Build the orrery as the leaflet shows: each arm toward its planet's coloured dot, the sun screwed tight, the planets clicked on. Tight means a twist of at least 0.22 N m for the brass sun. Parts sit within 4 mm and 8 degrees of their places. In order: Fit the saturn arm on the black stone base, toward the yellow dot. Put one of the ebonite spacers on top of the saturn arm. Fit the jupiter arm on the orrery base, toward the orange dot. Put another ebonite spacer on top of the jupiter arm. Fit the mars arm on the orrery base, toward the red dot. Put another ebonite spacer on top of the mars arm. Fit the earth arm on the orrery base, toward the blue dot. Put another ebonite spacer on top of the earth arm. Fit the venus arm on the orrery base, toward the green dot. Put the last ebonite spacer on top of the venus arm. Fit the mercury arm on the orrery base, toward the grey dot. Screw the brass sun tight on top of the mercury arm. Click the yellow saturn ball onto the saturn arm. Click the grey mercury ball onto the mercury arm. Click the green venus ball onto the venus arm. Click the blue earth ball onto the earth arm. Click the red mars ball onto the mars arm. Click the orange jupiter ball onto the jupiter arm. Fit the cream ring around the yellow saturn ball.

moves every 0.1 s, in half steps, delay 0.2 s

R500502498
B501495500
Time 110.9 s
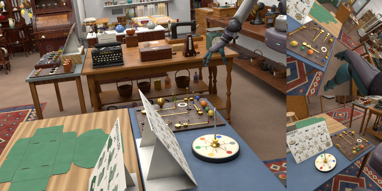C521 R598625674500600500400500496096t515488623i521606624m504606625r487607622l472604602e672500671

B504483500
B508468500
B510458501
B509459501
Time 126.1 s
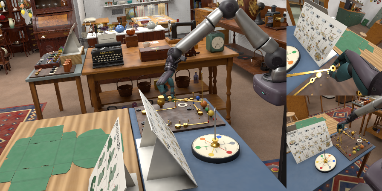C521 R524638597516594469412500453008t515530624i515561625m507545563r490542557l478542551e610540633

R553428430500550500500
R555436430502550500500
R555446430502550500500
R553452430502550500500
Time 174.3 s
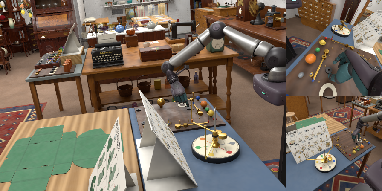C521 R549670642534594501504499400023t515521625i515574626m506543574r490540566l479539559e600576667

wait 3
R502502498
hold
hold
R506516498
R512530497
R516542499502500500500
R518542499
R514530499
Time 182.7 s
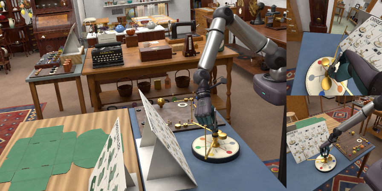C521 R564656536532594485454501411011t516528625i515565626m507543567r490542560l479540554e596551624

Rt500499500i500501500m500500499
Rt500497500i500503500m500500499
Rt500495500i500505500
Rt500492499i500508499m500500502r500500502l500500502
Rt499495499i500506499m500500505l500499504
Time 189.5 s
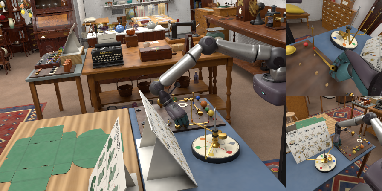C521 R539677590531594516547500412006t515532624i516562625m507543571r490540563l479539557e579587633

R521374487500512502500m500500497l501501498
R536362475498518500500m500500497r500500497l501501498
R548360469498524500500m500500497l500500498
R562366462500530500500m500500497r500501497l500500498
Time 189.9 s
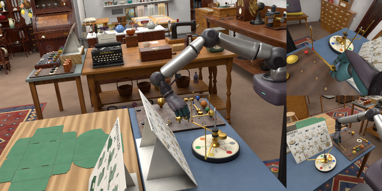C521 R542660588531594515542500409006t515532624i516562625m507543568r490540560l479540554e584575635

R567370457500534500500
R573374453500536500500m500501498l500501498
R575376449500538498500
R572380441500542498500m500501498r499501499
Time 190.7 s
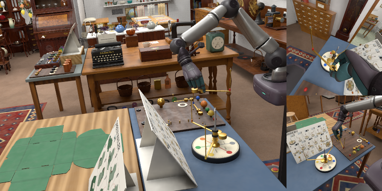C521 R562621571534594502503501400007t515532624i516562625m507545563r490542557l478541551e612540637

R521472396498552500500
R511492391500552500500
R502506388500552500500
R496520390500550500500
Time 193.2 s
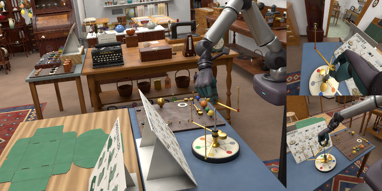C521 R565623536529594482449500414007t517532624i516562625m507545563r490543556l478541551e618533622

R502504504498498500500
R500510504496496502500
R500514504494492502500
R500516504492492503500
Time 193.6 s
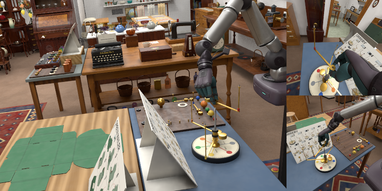C521 R565624536529594482449499414007t516532624i516563625m507545563r490543556l478541551e617534623

R502518504
R502518504496496502500
R502520504
R502520502
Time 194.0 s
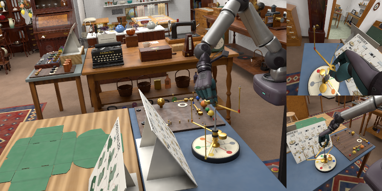C521 R565627536529594480453496412007t516532624i516563625m507545563r490543556l478541551e614536625

R502530502
R502542502
R502570502
R502592502
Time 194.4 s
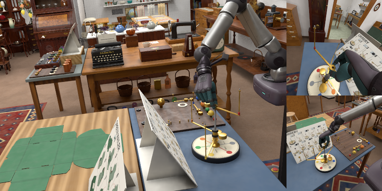C521 R565631536528594480453496412007t516532624i516563625m507545563r490543556l478541551e611538626

R502606504t499510497
R502604504
R502584504
R502562502
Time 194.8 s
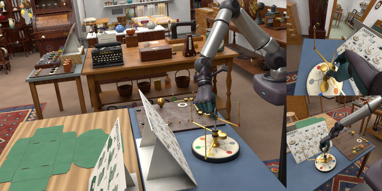C521 R565646536529594480453496412007t516532624i516563625m507545563r490543556l478541551e602546627

R502536502
R502518502
hold
hold
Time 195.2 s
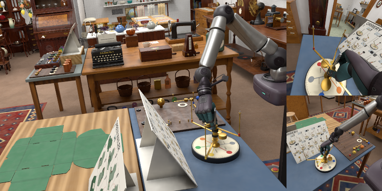C521 R565654536529594480453496412007t515532624i516563625m507545563r490543556l478541551e597551628

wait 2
R500498502
R500498502500504500500
R502498504500508500500
R502498504500510500500
R502498504498510500500
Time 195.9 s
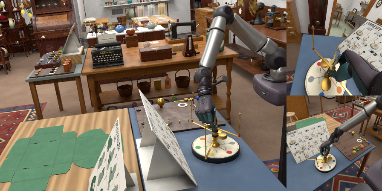C521 R565654536528594480452496413007t515532624i516563625m507545563r490543556l478541551e598550628

hold
R502502502
R500502502500502500500
hold
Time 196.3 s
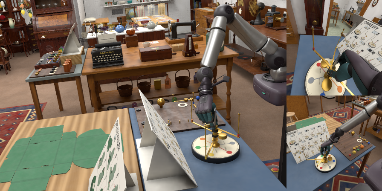C521 R565654536527594478448495415007t515532624i516563625m507545563r490543556l478541551e598550628

hold
hold
R502502502t501505499i501494498
Rt500501500i500500501
Rt500498500i500502500
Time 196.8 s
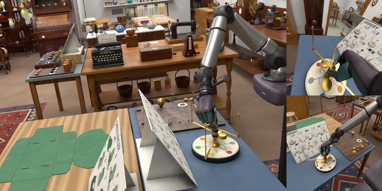C521 R565654536527594478448495415007t515532624i516563625m507545563r490543556l478541551e598550628

Rt500496500i500504500
Rt500490500i500509499m500500502r500499502l500499501
R502500502t500490500i500509500m500499506r500500504l501497503
Rt500493500i500506500r500499504l500498505
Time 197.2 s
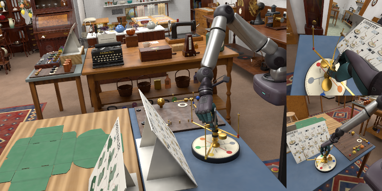C521 R565654536527594478448495415011t515529624i516566625m507545563r490543556l478541551e598550628

Ri500501500m499500506l500499503
Rm499500506r500497504l500500502
Rr500498504l501500502
R502486502m500500502r500499505
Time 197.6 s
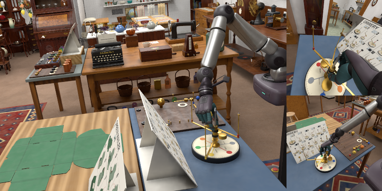C521 R565654536527594478448495415023t515521624i516573625m506544571r490541561l478539555e598550628

R502460502m500500502r500500502
R502424502m500500501r500500502l500500502
R502390502e577428481
R497374512500502500500
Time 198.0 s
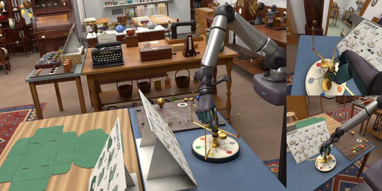C521 R565651536527594478448495415023t515520624i516573625m506543574r490540565l479539557e601547628

R488376529500508500500l500500501
R472400560500516500500
R454432591502526498500
R440462614502532498500
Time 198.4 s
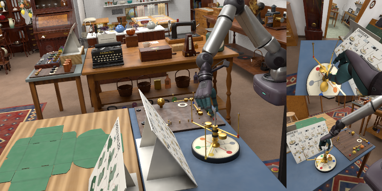C521 R564632538527594478446495416023t515520624i516573625m506543574r490540566l479539559e615536627

R431482627502536498500
R425496629502536498500
R419504628502536498500
R414516624502536500500
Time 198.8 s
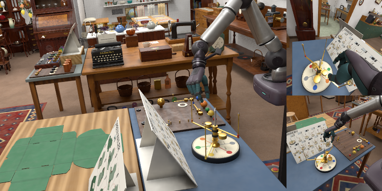C521 R554625555523594474433496426023t515520624i516573625m506543574r490540566l478539559e622532631

R410524618502534500500
R406534613502534500500
R403544605502532500500
R399554599502532500500
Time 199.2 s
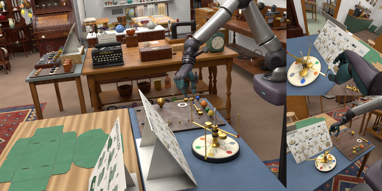C521 R540627574519594471420498440023t515520624i516573625m506543574r490540566l478539559e619535636

R398562591502530500500
R395570581500528500500
R395576575500526500500
R395582569502526500500
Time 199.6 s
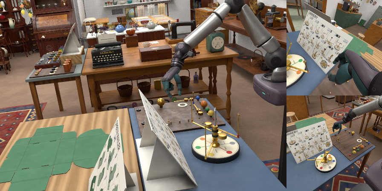C521 R524635589514594469411499455023t515520624i516573625m506543574r490540566l478539559e610543639

R394584567502524500500
R396584565502524500500
R396584565502524500500
R398586563502524500500
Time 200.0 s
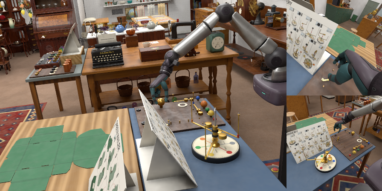C521 R507648600511594467406500467023t515520624i516573625m506543574r490540566l478539559e598555641

R402588559500522500500
R421584548500518500500
R450578532
R477560516500508502500
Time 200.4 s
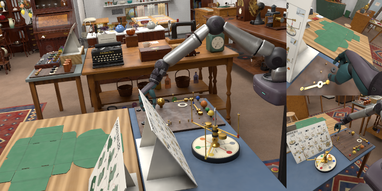C521 R490661610508594466402501479023t515520624i516573625m506543574r490540566l478539559e587570640

hold
hold
hold
hold
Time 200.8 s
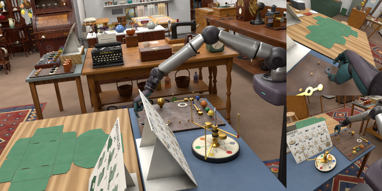C521 R486670612506594466401500483023t515520624i516573625m506543574r490540566l478539559e585577640

hold
R502502500
hold
R502502498
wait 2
R502516494
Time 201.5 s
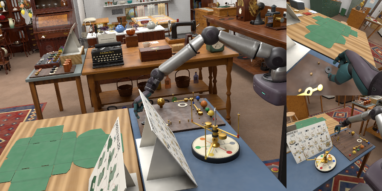C521 R485670612506594466401500483023t515520624i516573625m506543574r490540566l478539559e584577640

R503532488
R505542484500498500500
R505542484
R503528490
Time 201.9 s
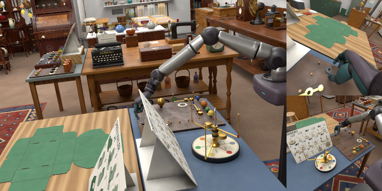C521 R486673611506594466401500483023t515520624i516573625m506543574r490540566l478539559e584579640

hold
hold
hold
Rt500505500i500496500
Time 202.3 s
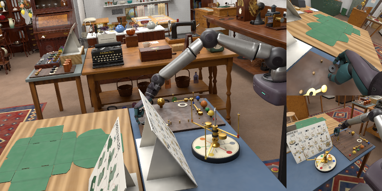C521 R486677610506594466402500483023t515520624i516573625m506543574r490540566l478539559e583581640

hold
Ri500496500
Rt499504500i499496500
Rt499504500i499496500
Rt499504500i499495500
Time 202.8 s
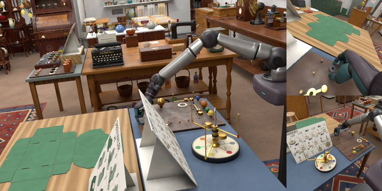C521 R486677609506594466402500483018t516524624i516569625m506543574r490540566l478539559e583581640

Rt499505500i500495500
Rt499505500i500494500
Rt500504499i501496499r500500499
Rt500508498i501493498m500500497r500500497l501501498
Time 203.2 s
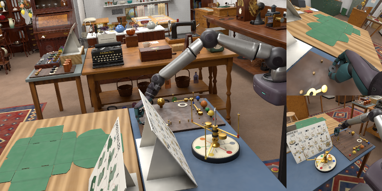C521 R486677609506594466402500483013t516526625i515565626m506543574r490540566l478539559e583581640

R504500500
R508478495500498500500t500510498i501492498m500500497r500500497l501500497
R517452487500496500500m500500497r500500497l500500498
R536422467500492500500t501507499i501494499m500500497r500500497l500500498
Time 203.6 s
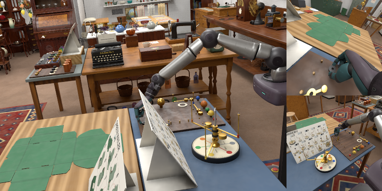C521 R486677609506594466402500482012t515527625i515564626m506544571r490540563l479540557e583581640

R557406448500488500500t501506499m500500497l500501498
R572398433500484500500r500501499
R579396426500480500500
R583396424500480500500
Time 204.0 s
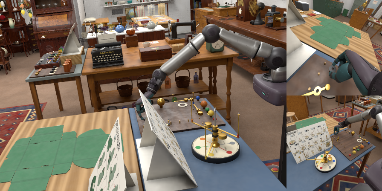C521 R491666604507594466402500478012t515527625i515565626m506544568r490540561l479540555e588568639

R583396424500480500500t501507498
R583398422500480498500t502508498i501493498r499501499
R585400422500480498500i501492498m500500499l500500499
R587406418500478498500t502509498i501491497m500501498r500501498e565422461
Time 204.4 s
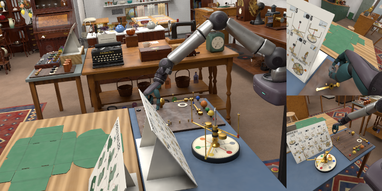C521 R504649593510594468405500469012t515527625i515565626m506544568r490541561l479540555e598553636

R591412418500478498500r500501498l500501498
R594420413500476500500m500500498
R598428409500476500500i501492498
R602440405500476500500
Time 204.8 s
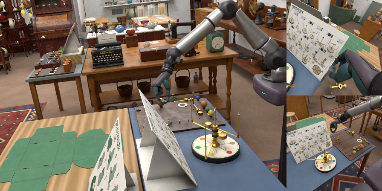C521 R517635580515594469409500458012t516527625i515564625m506545566r490542558l478541553e608541630

R606450403500476498500
R609462400500474498500
R611472398500474498500
R611484398500472500500
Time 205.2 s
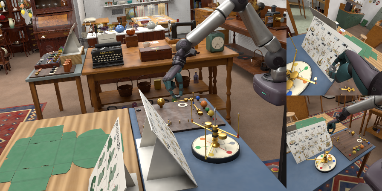C521 R533625565518594472415500447012t516527625i515564626m506544565r490542558l478541552e618534626

R611492398500472500500
R611498398498472500500t501506499i501494499
R606500403498476500500i500495499m500500501r500500501l501499501
R587508420498480500500i500494499m500500502
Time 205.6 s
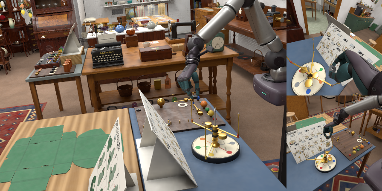C521 R550622549522594475424501435012t516527625i515564626m506544565r490542558l478541552e623530622

R564514443500486500500r500499502l500499502
R536514469m500500502
hold
R508504497
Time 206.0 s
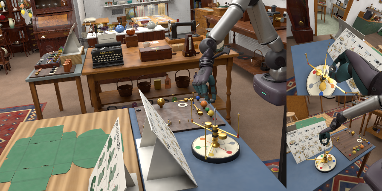C521 R563623537525594477431500427012t516527625i515565626m506544566r490541560l478540554e625529619

hold
hold
hold
hold
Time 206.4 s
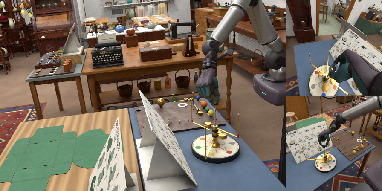C521 R565624536525594477432500427012t516527625i515565626m506544567r490541560l478540555e624529619

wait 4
R502500504
hold
hold
hold
R500512502500500498500
R500522502500500496500t500505499m500500501
R500528502
R502526502
R502524502
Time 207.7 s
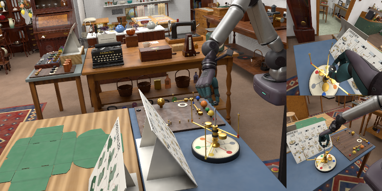C521 R565626536526594477432501427012t516527625i515565626m506544568r490541560l478540555e622530619

R502526502
R502546502
R502568502
R502592502
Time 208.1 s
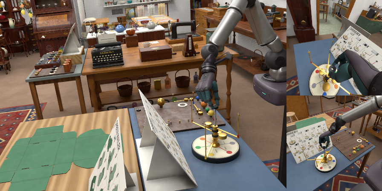C521 R565630536527594477432502427012t516527625i515565626m506544568r490541560l478540555e619532619

R502602502
R502592502
R502570502
R502542504
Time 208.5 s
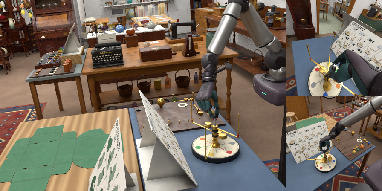C521 R565643536527593477432502427012t516527625i515565626m506544568r490541560l478540555e609539621

hold
hold
R502502502
hold
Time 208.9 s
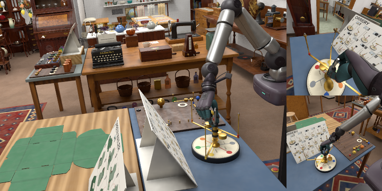C521 R565650536527594477432502427012t516527625i515565626m506544568r490541560l478540555e605542622

hold
Rt500503499i501497499
Rt500501500i500500501
Rt500498500i500502500
Rt500496500i499504500
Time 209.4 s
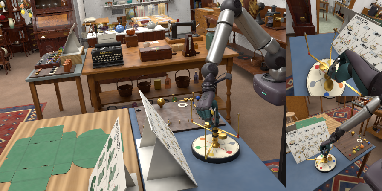C521 R565650536527594477432502427013t516527625i515565626m506544568r490541560l478540555e605542622

Rt500491500i500509499m500500502r500500502l500500501
Rt500494500i500508499m500499503r500499503l500500502
Rt499498499i500504499m500499503r500499504
Rt499501500m500500504l500500502
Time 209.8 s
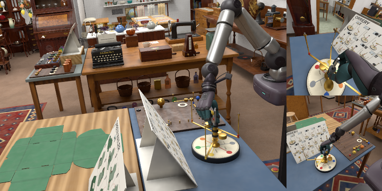C521 R565650536527594477432502427023t516520625i515573626m506543570r490541562l478540555e605542621

R502486502i500499500r500500502
R502458502r500500502l500500502
R502422502l501500501
R502388502m500500501l501500501
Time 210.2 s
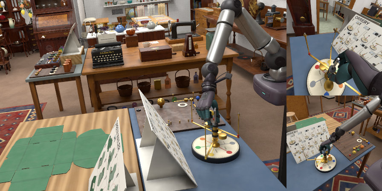C521 R565648536527594477432502427023t515521625i515573625m507543573r490540565l478540558e606541621

R501370512500494500500
R500366528500486500500l500499501
R500390552500474500500
R499430572500462500500e534486532
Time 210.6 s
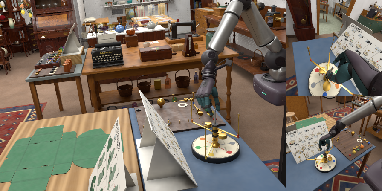C521 R565630537527594478434501425022t515521625i515573625m507543574r490540566l479540559e619532620

R500466588500454502500e507502540
R499488596500450502500
R499498600500448502500
R499504602500448502500
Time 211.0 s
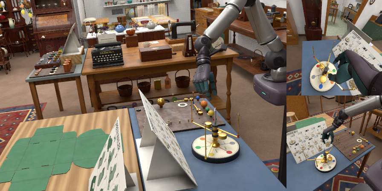C521 R564621549530594484451501413022t515521625i515573625m507543574r490540566l478539559e623531626

R499508602500446502500
R499514600500448502500
R501520600500448500500
R501528600500448500500
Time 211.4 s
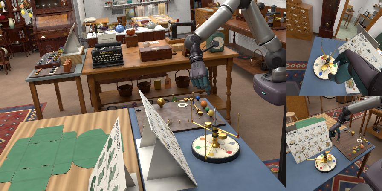C521 R564622565532595493478501403022t515521625i515573625m507543574r490540566l478539559e619534633

R501536600500448502500
R501544600500448502500
R501554600500448502500
R501560600500448502500
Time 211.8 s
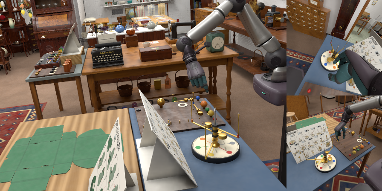C521 R564627581531595502505500400022t515521625i515573625m507543574r490540566l478539559e614539640

R501570600500448502500
R501576600500448502500
R501584600498448502500
R501590600498448502500
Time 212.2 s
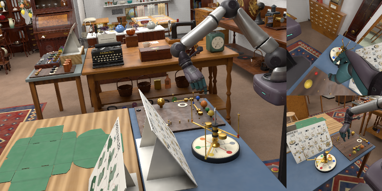C521 R563637597528595510533500406022t515521625i515573625m507543574r490540566l478539559e608547645

R501596600498448502500
R501600600500446502500
R503602600500448502500
R503600598500448502500
